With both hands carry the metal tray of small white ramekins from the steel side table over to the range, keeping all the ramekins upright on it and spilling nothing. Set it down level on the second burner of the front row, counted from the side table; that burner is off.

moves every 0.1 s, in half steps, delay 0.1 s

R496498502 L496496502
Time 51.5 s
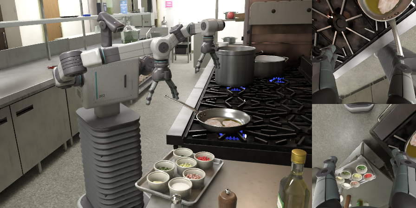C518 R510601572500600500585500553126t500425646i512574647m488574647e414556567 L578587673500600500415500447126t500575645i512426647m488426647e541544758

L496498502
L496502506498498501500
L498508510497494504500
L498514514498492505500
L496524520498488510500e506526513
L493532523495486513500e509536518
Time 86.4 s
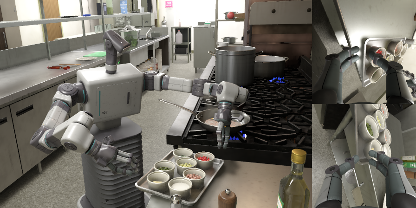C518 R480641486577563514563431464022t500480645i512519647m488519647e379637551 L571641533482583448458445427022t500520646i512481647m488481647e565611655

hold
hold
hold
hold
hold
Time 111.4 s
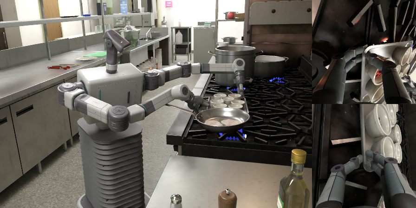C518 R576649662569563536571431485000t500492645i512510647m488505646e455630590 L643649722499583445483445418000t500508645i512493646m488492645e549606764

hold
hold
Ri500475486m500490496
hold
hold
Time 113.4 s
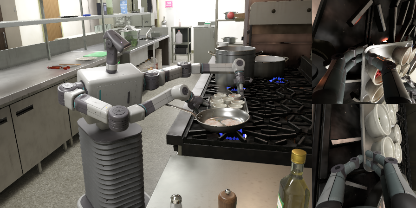C518 R576649662569563536571431485000t500492645i512510647m488505646e455630590 L643649722499583445483445418000t500508645i512493646m488492645e549606764

hold
hold
hold
hold
hold
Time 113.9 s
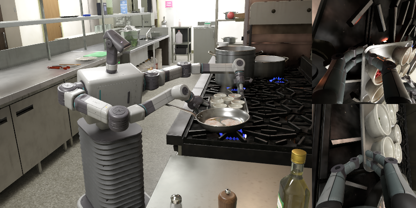C518 R576649662569563536571431485000t500492645i512510647m488505646e455630590 L643649722499583445483445418000t500508645i512493646m488492645e549606764

hold
hold
hold
hold
hold
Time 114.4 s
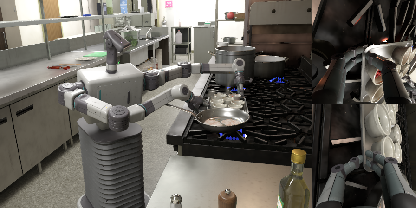C518 R576649662569563536571431485000t500492645i512510647m488505646e455630590 L643649722499583445483445418000t500508645i512493646m488492645e549606764

hold
hold
hold
hold
hold
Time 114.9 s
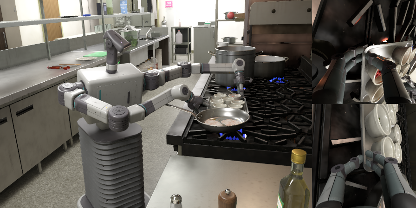C518 R576649662569563536571431485000t500492645i512510647m488505646e455630590 L643649722499583445483445418000t500508645i512493646m488492645e549606764

hold
hold
hold
hold
hold
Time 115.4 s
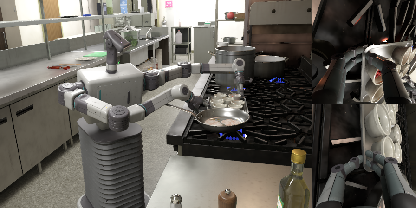C518 R576649662569563536571431485000t500492645i512510647m488505646e455630590 L643649722499583445483445418000t500508645i512493646m488492645e549606764

hold
hold
hold
hold
hold
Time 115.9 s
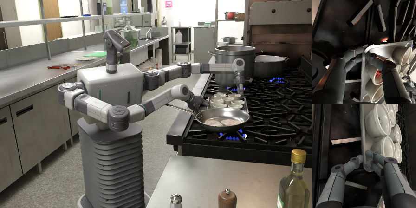C518 R576649662569563536571431485000t500492645i512510647m488505646e455630590 L643649722499583445483445418000t500508645i512493646m488492645e549606764

hold
hold
hold
hold
hold
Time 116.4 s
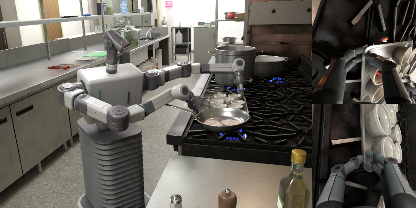C518 R576649662569563536571431485000t500492645i512510647m488505646e455630590 L643649722499583445483445418000t500508645i512493646m488492645e549606764

hold
Rt500521488i500474485m500491496
hold
hold
hold
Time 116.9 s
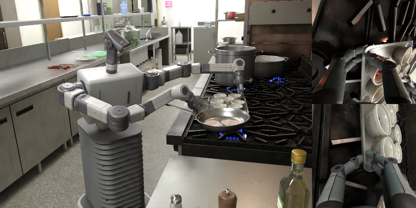C518 R576649662569563536571431485000t500492645i512510647m488505646e455630590 L643649722499583445483445418000t500508645i512493646m488492645e549606764

hold
hold
hold
hold
hold
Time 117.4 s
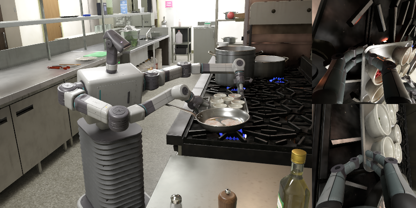C518 R576649662569563536571431485000t500492645i512510647m488505646e455630590 L643649722499583445483445418000t500508645i512493646m488492645e549606764

hold
R498500501500500500500t500516492i500480490m500493497 L497500499500500500500t500481490i500511495m500513494
R498498501t500506498i500493497m500498499 L497498499t500493497i500504499m500505498
R496496500t500499500i500501500m500501500 L498496501t500501500i500499500m500499500
R496494500t500499500i500501500m500501500 L498494501t500501500i500499500m500499500
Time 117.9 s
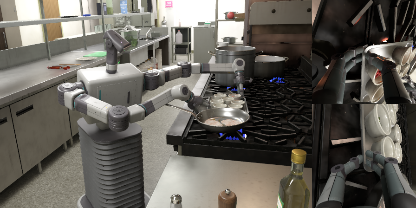C518 R576649662569563536571431485001t500491645i512512647m488506646e455630590 L643649723499583445483446418000t500509646i512492646m488491646e549606763

R496492502t500498500i500501500m500502500 L496494502t500501500i500498500m500498500
R495490503t500498500i500501500m500502500 L496492502t500502499i500498500m500498500
R494486501t500494500i500505500m500507500 L497488504t500506499i500494500m500494500
R494484501t500492499i500506499m500510500 L496484502t500510499i500492500m500491500
R496480500t500493500i500504499 L496482502t500508500m500493501
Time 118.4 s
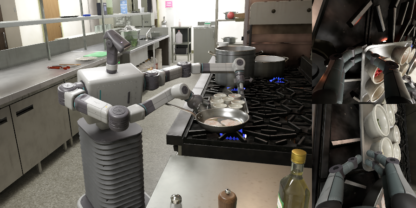C518 R576647662569563536571431485012t500485645i512516647m488512646e455629590 L643647723499583445483445418012t500515645i512487646m488486646e549606763

R496476502 L496480502t500504500m500496501
R496472502i500501500 L498478501
R495468503t500497500i500503500m500504500 L498476501
R494454501t500492500i500509500m500509500 L496470502
R493440499t500487500i500514500m500514500 L496460502t500503500i500496500m500497500
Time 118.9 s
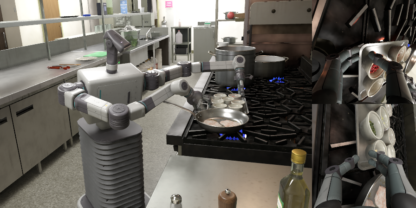C518 R575640662569563536571431485025t500478645i512520646m488520646e456626590 L644642723499583445483445418020t500519645i512483646m488482647e550605763

R490424498t500483500i500517500m500517500e509460500 L497448504t500508500i500491500m500492500e515500486
R486418494i500513500m500514500e505442491 L495436504t500514500i500486500m500486500
R477418485t500492500i500508500e496432478 L492428506t500517500i500483500m500483500
R466426472e485448469 L485430505i500487500
R453438454e475474459 L474438506m500492500
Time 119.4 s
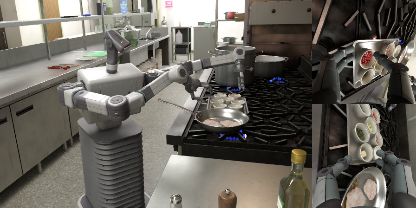C518 R571621659569563536571431485059t500462645i512537647m488537646e455613585 L643627724499583445483445418053t500536645i512466646m488466647e551603761

R444444440e465488450 L463444507
R438452432e458494445 L451452508
R437458435 L442458508
R446468444 L444470509
R457474457 L453480507
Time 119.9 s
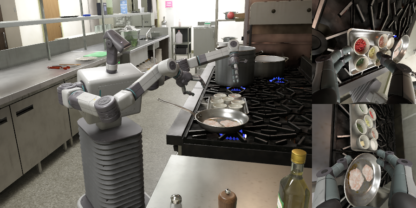C518 R557610643569562536570431485059t500461645i512537647m488538646e444611571 L631616726500583445483446418059t500539645i512463646m488462647e543601768

R470482470 L467488505
R482490482 L479492503
R491494491
L494496501
hold
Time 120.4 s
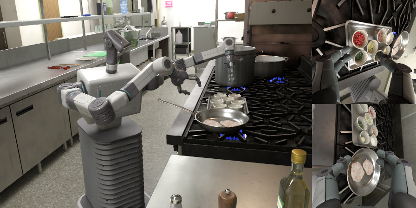C518 R553608638569563536571431485059t500461645i512537647m488538646e440612568 L627615727499583445483445418059t500539645i512463646m488462647e540601771

R496496502
hold
hold
R496496500 L497496499
R495496498 L495496498
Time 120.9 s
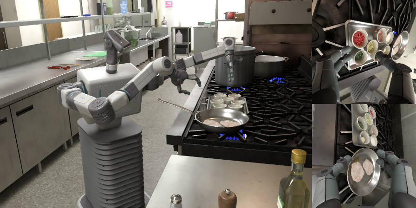C518 R553607639569563536571431485059t500461645i512537647m488538646e440612568 L626615727499583445483445418059t500539645i512463646m488462647e540601771

L495496498
R496498500
hold
hold
hold
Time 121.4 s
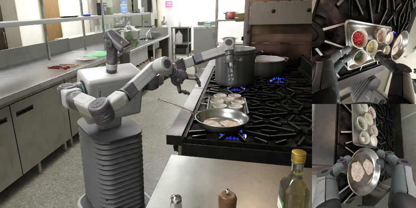C518 R552607638569563536571431485059t500461645i512537647m488538646e440612568 L626615726499583445483445418059t500539645i512463646m488462647e540601771

hold
hold
hold
hold
hold
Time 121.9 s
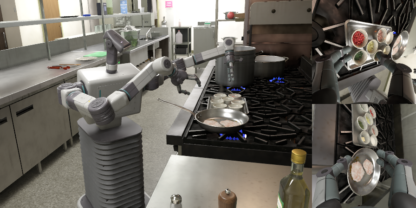C518 R552608638569563536571431485059t500461645i512537647m488538646e440612568 L626615726499583445483445418059t500539645i512463646m488462647e540601771

hold
hold
hold
hold
hold
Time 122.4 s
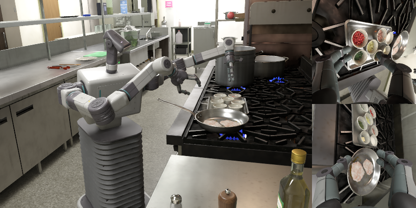C518 R552608638569563536571431485059t500461645i512537647m488538646e440612568 L626615726499583445483445418059t500539645i512463646m488462647e540601771

hold
hold
hold
hold
hold
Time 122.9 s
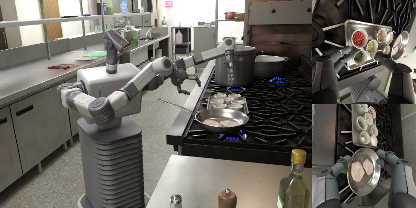C518 R552608638569563536571431485059t500461645i512537647m488538646e440612568 L626615726499583445483445418059t500539645i512463646m488462647e540601771

hold
hold
hold
hold
hold
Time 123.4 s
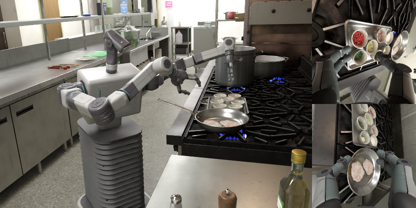C518 R552608638569563536571431485059t500461645i512537647m488538646e440612568 L626615726499583445483445418059t500539645i512463646m488462647e540601771

hold
hold
hold
hold
hold
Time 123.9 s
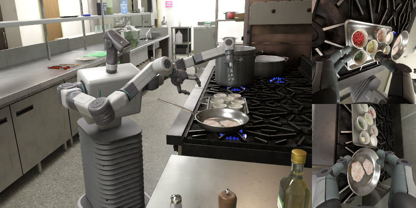C518 R552608638569563536571431485059t500461645i512537647m488538646e440612568 L626615726499583445483445418059t500539645i512463646m488462647e540601771

hold
hold
hold
hold
hold
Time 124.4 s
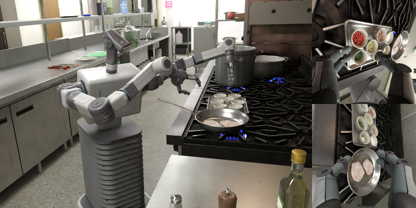C518 R552608638569563536571431485059t500461645i512537647m488538646e440612568 L626615726499583445483445418059t500539645i512463646m488462647e540601771

hold
hold
hold
hold
hold
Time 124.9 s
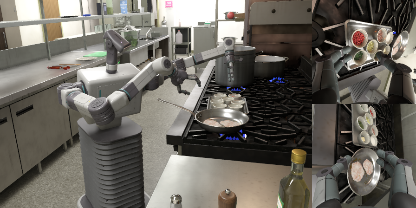C518 R552608638569563536571431485059t500461645i512537647m488538646e440612568 L626615726499583445483445418059t500539645i512463646m488462647e540601771

hold
hold
hold
hold
hold
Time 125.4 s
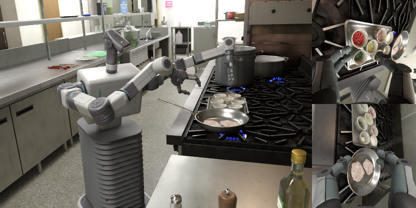C518 R552608638569563536571431485059t500461645i512537647m488538646e440612568 L626615726499583445483445418059t500539645i512463646m488462647e540601771

hold
hold
hold
hold
hold
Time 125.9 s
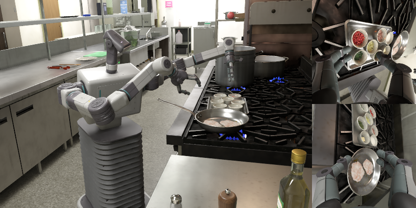C518 R552608638569563536571431485059t500461645i512537647m488538646e440612568 L626615726499583445483445418059t500539645i512463646m488462647e540601771

hold
hold
hold
hold
hold
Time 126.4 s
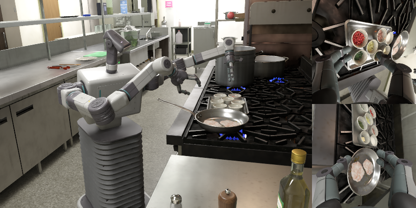C518 R552608638569563536571431485059t500461645i512537647m488538646e440612568 L626615726499583445483445418059t500539645i512463646m488462647e540601771

hold
hold
hold
hold
hold
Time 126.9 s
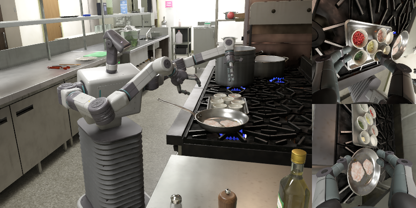C518 R552608638569563536571431485059t500461645i512537647m488538646e440612568 L626615726499583445483445418059t500539645i512463646m488462647e540601771

hold
hold
hold
hold
hold
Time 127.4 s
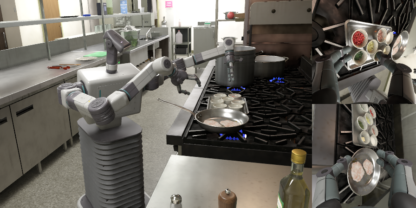C518 R552608638569563536571431485059t500461645i512537647m488538646e440612568 L626615726499583445483445418059t500539645i512463646m488462647e540601771

hold
hold
hold
hold
hold
